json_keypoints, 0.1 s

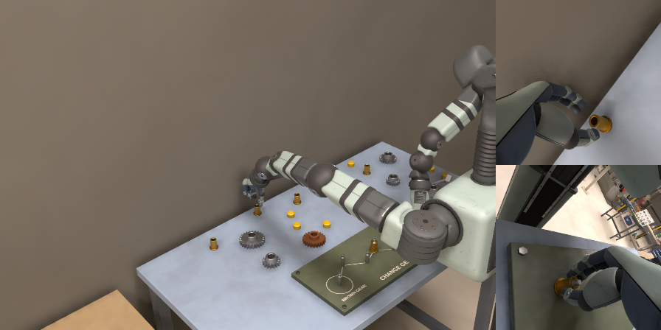R 286 -102 43, -1 1 -100, -61 79 1, 13, tips 13 24 104, 20 49 105, 5 50 105, -8 36 47. L 736 167 57, 0 -1 -100, -99 14 0, 34, tips 12 -16 105, 20 -62 105, 6 -63 105, -8 -34 55. Base. Camera -586 1197 1209, 68 -52 -52, -63 -77 -6
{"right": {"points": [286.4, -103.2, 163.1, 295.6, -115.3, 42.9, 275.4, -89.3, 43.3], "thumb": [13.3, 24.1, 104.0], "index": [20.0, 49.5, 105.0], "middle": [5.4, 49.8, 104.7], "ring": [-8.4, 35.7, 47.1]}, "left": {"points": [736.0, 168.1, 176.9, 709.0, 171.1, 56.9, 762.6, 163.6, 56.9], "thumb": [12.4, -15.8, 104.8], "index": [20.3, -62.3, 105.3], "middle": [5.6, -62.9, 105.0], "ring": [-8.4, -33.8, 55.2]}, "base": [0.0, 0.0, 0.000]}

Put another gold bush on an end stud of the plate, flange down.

{"right": {"points": [286.6, -103.2, 162.1, 292.0, -110.5, 42.1, 279.4, -94.3, 42.2], "thumb": [13.9, 33.3, 101.5], "index": [18.9, 43.7, 103.1], "middle": [5.2, 45.4, 103.0], "ring": [-8.4, 35.7, 47.0]}, "left": {"points": [736.1, 167.9, 172.9, 709.4, 170.9, 52.9, 762.4, 163.4, 52.9], "thumb": [12.5, -17.3, 104.8], "index": [20.3, -61.3, 105.3], "middle": [5.6, -63.0, 105.0], "ring": [-8.4, -33.8, 55.3]}, "base": [0.1, 0.0, 0.000]}
